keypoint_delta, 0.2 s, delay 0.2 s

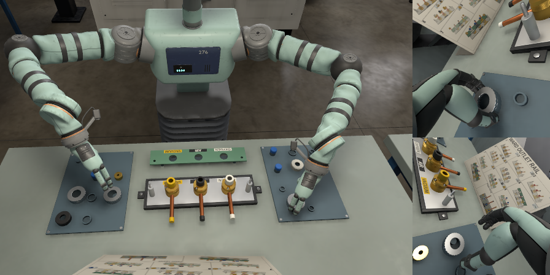R -273 661 431, 1 100 0, 60 0 -80, 66, tips 13 0 105, 20 79 105, 5 79 105. L 283 751 409, 0 100 0, 44 0 90, 45, tips 13 -11 105, 20 -68 105, 5 -69 105. Base. Camera 771, 2 75 66, 100 -2 0

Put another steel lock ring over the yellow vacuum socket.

R416520496493500502500501496t500501500i500500500m500500500 L500500500494499487506499513t501480497i499509499m500511498 B500500500
